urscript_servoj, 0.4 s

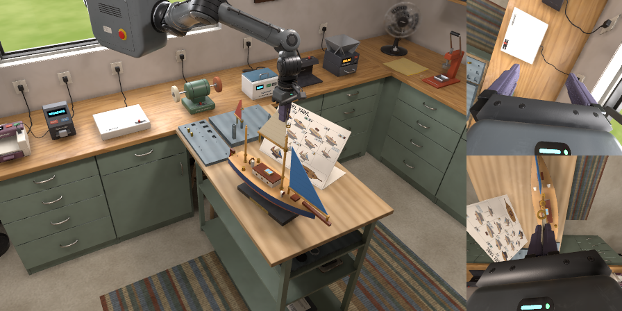R joints 47 131 -86 89 -60 27 -19, 30 -763 469, 0 0 -100, -97 25 0, 5. L joints -23 129 0 128 -63 26 124, 266 428 459, -34 5 -94, 21 98 -3, 94. Torso joints 773. Base. Camera -1086 -1343 1237, 64 47 -61, 59 -81 0
servoj([0.8227, 2.2825, -1.4991, 1.5518, -1.0407, 0.4740, -0.3288]) # right
rq_move(241) # right
servoj([-0.4063, 2.2586, 0.0046, 2.2371, -1.0976, 0.4538, 2.1614]) # left
rq_move(0) # left
set_torso([0.773])
set_base([0.000, 0.000, 0.0000])

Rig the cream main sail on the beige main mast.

servoj([0.8675, 2.2327, -1.5943, 1.5420, -0.9697, 0.4275, -0.3080]) # right
rq_move(254) # right
set_base([0.000, 0.000, -0.0003])
